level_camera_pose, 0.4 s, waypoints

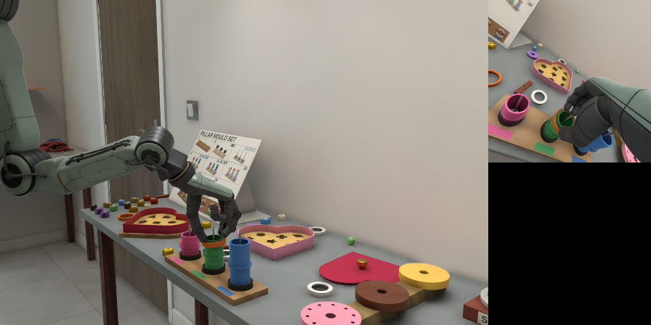R -76 353 1034, 7 100 3, 87 -8 49, 34, tips 20 29 148, 31 83 149, 8 81 146, -13 50 71. Base. Camera 1262, 0 17 98, 100 1 0
R481588509507600503587492549034t500500500i500500500m500500500r500500500 B500500500

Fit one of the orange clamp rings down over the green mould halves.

R480588508505600503587495549036t499497501i500503501m500505504r500499507
